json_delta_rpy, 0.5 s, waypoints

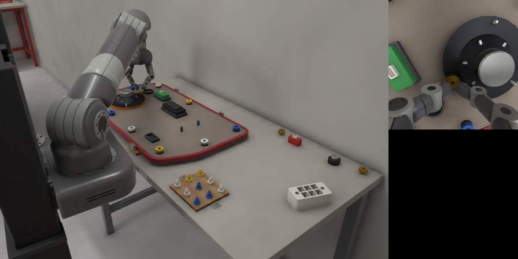R 453 624 953, -9 -1 -100, -93 36 8, 6, tips 0 -16 176, 30 122 159, 0 13 178, -30 122 160. Base. Camera -54 -757 1516, 43 76 -48, 86 -51 -2

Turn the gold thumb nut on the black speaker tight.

{"arm": {"position": {"x": 0.6, "y": 0.1, "z": -9.7}, "rotation": {"roll": 3.5, "pitch": -0.9, "yaw": 40.7}, "thumb": {"thumb_x": 0.0, "thumb_y": -0.6, "thumb_z": -0.2}, "index": {"index_x": 0.0, "index_y": 3.2, "index_z": -3.1}, "middle": {"middle_x": 0.0, "middle_y": 0.1, "middle_z": 0.1}, "ring": {"ring_x": 0.0, "ring_y": 3.3, "ring_z": -3.2}}, "base": {"forward": -0.1, "left": 0.0, "turn_left": 0.0}}
